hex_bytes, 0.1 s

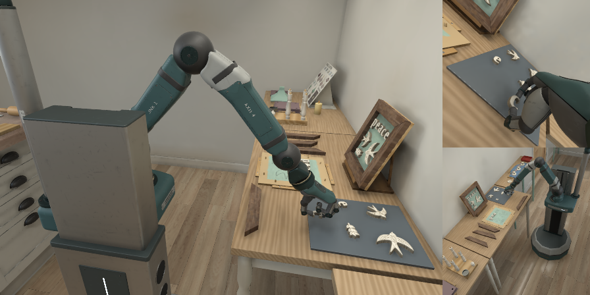R 292 541 664, 0 100 3, 98 0 -18, 13, tips 17 27 107, 18 66 108, 6 45 63. Base. Camera 1432, 0 42 91, 100 -1 0

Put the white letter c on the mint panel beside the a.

800800800800800800FFF800800800800800800800800800800800800
